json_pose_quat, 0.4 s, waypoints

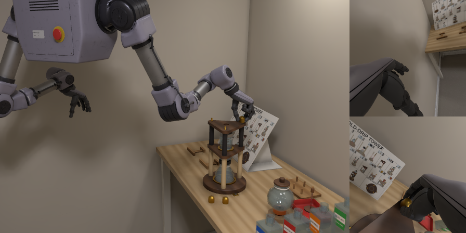R 532 -446 303, 0 1 -100, 67 -75 0, 18, tips 16 30 124, 22 63 126, 5 64 125, -12 43 56, -28 40 51. L 333 306 291, 0 -1 -100, -100 0 0, 96, tips 15 12 123, 26 -105 124, 5 -106 125, -16 -106 122, -40 -102 103. Base. Camera -827 -836 706, 85 45 -27, 47 -88 -1
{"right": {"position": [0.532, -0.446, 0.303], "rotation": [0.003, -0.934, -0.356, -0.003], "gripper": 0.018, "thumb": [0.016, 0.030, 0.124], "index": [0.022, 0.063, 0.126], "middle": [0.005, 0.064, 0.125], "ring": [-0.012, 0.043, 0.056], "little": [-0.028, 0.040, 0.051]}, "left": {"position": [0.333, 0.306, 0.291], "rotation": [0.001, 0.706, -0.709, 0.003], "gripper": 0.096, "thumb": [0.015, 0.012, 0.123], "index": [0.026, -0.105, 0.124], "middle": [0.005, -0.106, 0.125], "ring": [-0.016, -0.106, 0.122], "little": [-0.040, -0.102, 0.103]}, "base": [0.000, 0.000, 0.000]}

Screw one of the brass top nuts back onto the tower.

{"right": {"position": [0.534, -0.448, 0.303], "rotation": [0.000, -0.994, 0.107, 0.001], "gripper": 0.003, "thumb": [0.018, 0.045, 0.120], "index": [0.021, 0.053, 0.123], "middle": [0.005, 0.057, 0.122], "ring": [-0.012, 0.042, 0.056], "little": [-0.027, 0.040, 0.051]}, "left": {"rotation": [0.001, 0.705, -0.709, 0.004]}}
